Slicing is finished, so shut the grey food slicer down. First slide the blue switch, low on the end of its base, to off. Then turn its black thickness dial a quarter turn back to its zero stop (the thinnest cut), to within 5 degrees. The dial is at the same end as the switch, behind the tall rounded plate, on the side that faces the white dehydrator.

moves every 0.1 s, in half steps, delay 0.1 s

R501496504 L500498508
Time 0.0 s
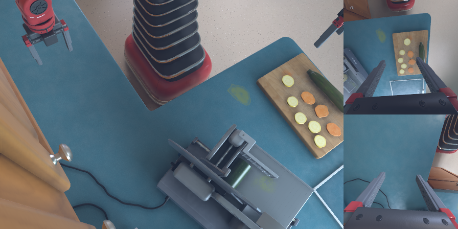C568 R442701373500600500583500556080e481628404 L634674385500600500583500556080e624609434

hold
hold
hold
hold
hold
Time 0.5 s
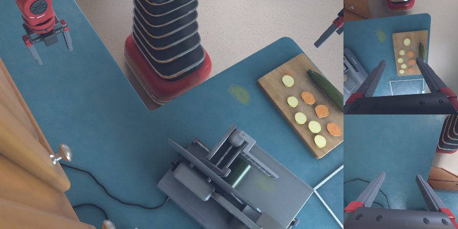C568 R442701373500600500583500556080e481628404 L634674385500600500583500556080e624608434

hold
R501498504
hold
hold
hold
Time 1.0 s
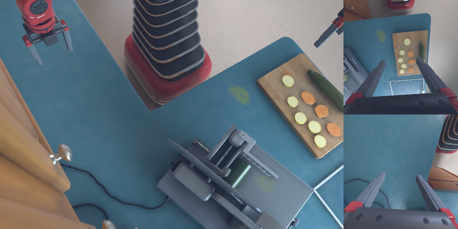C568 R442701373500600500583500556080e481628404 L634674385500600500583500556080e623608434

hold
hold
hold
hold
hold
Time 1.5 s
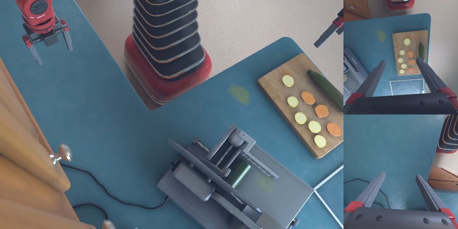C568 R442701373500600500583500556080e481628404 L634674385500600500583500556080e624608434

hold
hold
hold
hold
hold
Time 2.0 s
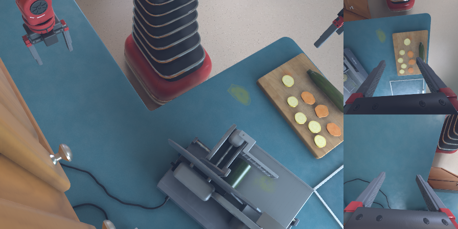C568 R442701373500600500583500556080e481628404 L634674385500600500583500556080e624608434

hold
hold
hold
hold
hold
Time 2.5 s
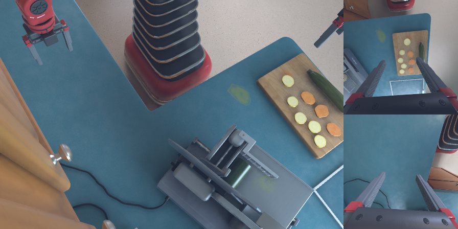C568 R442701373500600500583500556080e481628404 L634674385500600500583500556080e624608434

hold
hold
hold
hold
hold
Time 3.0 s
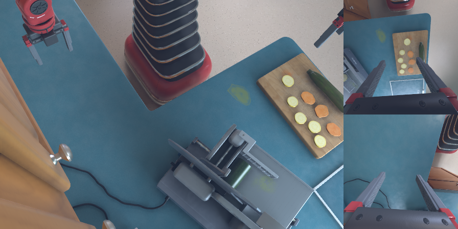C568 R442701373500600500583500556080e481628404 L634674385500600500583500556080e624608434

hold
hold
hold
hold
hold
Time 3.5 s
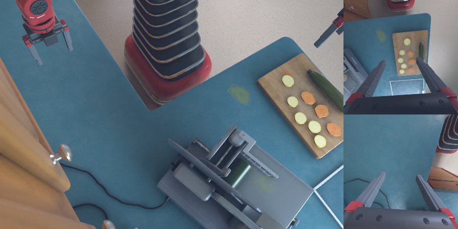C568 R442701373500600500583500556080e481628404 L634674385500600500583500556080e624608434

hold
hold
hold
hold
hold
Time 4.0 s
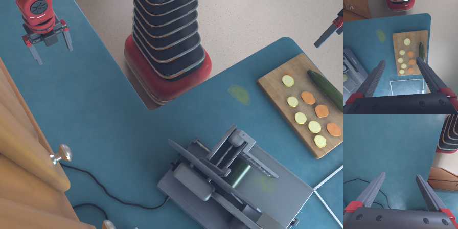C568 R442701373500600500583500556080e481628404 L634674385500600500583500556080e624608434

hold
hold
hold
hold
hold
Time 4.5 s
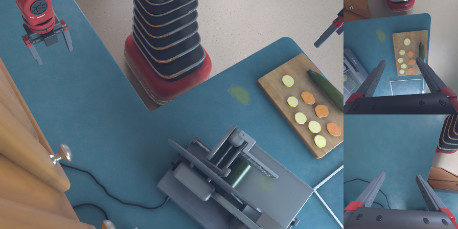C568 R442701373500600500583500556080e481628404 L634674385500600500583500556080e624608434

hold
hold
hold
hold
hold
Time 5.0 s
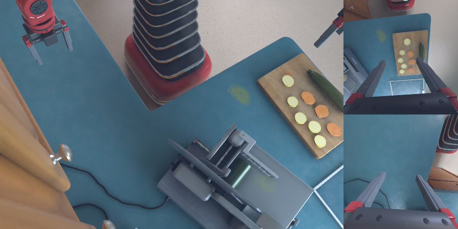C568 R442701373500600500583500556080e481628404 L634674385500600500583500556080e624608434

hold
hold
hold
hold
hold
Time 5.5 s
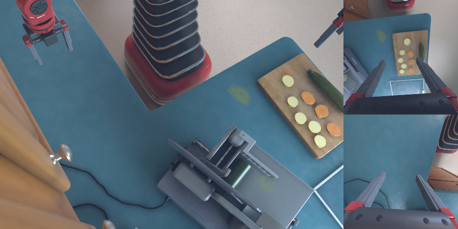C568 R442701373500600500583500556080e481628404 L634674385500600500583500556080e624608434

hold
hold
hold
hold
hold
